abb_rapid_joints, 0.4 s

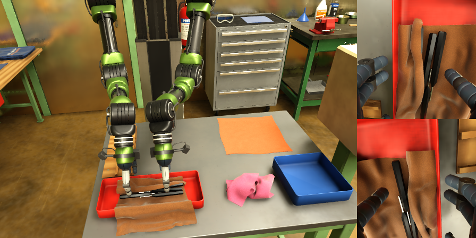R joints -17 36 62 -9 -62 -166, 717 -44 906, -4 0 -100, -100 -8 4, 79, tips 0 -49 146, 12 48 147, -12 47 147. L joints -15 33 69 -15 -66 -156, 703 77 906, -3 -1 -100, 99 12 -4, 80, tips 0 49 145, 12 -48 147, -12 -48 147. Torso joints 658. Base. Camera 1353 162 1560, -84 -4 -54, -3 100 -4
T_ROB_R: MoveAbsJ [-16.8,36.3,62.4,-8.7,-61.7,-166.2], vmax, fine, tool0;
T_ROB_R: g_MoveTo 79.5;
T_ROB_R: Set_thumb [0.0,-49.1,145.7];
T_ROB_R: Set_index [11.5,47.9,146.7];
T_ROB_R: Set_middle [-11.5,47.0,146.6];
T_ROB_L: MoveAbsJ [-15.2,32.5,68.7,-14.7,-65.8,-156.0], vmax, fine, tool0;
T_ROB_L: g_MoveTo 80.0;
T_ROB_L: Set_thumb [0.0,49.4,145.0];
T_ROB_L: Set_index [11.5,-47.7,146.6];
T_ROB_L: Set_middle [-11.5,-47.8,146.6];
Set_torso [657.6];
Set_base [0.0,0.0,0.0];

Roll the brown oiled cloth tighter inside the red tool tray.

T_ROB_R: MoveAbsJ [-17.0,36.4,63.6,-9.0,-62.2,-166.1], vmax, fine, tool0;
T_ROB_R: g_MoveTo 71.1;
T_ROB_R: Set_thumb [0.0,-44.6,145.7];
T_ROB_R: Set_index [11.5,43.9,146.7];
T_ROB_R: Set_middle [-11.5,42.6,146.6];
T_ROB_L: MoveAbsJ [-15.0,32.4,70.0,-15.0,-66.4,-156.6], vmax, fine, tool0;
T_ROB_L: g_MoveTo 69.9;
T_ROB_L: Set_thumb [0.0,42.9,145.1];
T_ROB_L: Set_index [11.5,-43.2,146.6];
T_ROB_L: Set_middle [-11.5,-43.2,146.7];
Set_base [0.0,-0.2,0.0];
